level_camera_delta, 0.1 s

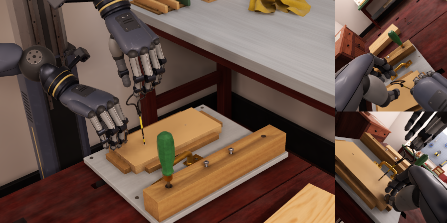R -137 580 879, 33 92 -21, 77 -39 -50, 1, tips 15 39 124, 21 56 125, 4 56 125, -12 57 121, -28 58 110. L -95 461 882, 0 100 0, -61 0 80, 30, tips 14 -25 124, 22 -70 124, 7 -71 125, -13 -69 123, -28 -71 109. Base. Camera 617, -3 51 86, 100 6 0

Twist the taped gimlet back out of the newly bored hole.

R498508500500500501517t499483503 L503497502500553500499t501501500i499501501m497501501r500499499l501499500 B500500500
